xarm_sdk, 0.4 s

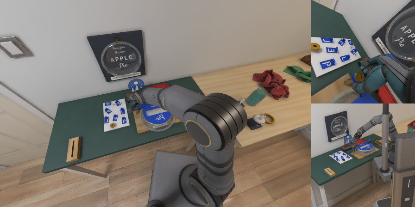R 391 340 901, 0 0 -100, 72 69 0, 40, tips 13 13 104, 20 66 105, 5 66 106. Base. Camera 13 169 1460, 59 8 -80, 13 -99 0
arm.set_servo_cartesian([391.2, 339.8, 901.2, -179.8, 0.1, 133.5])
arm.set_gripper_position(422)
arm.move_thumb(12.5, 13.0, 104.2)
arm.move_index(20.1, 65.6, 104.6)
arm.move_middle(5.1, 65.7, 105.8)
base.move(0.0, 0.0, 0.0)

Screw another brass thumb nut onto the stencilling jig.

arm.set_servo_cartesian([363.2, 373.6, 932.0, -179.9, 0.2, 147.9])
arm.set_gripper_position(399)
arm.move_thumb(12.5, 14.0, 105.2)
arm.move_index(20.1, 64.6, 105.6)
arm.move_middle(5.1, 64.7, 104.8)
base.move(0.0, -0.1, 0.0)
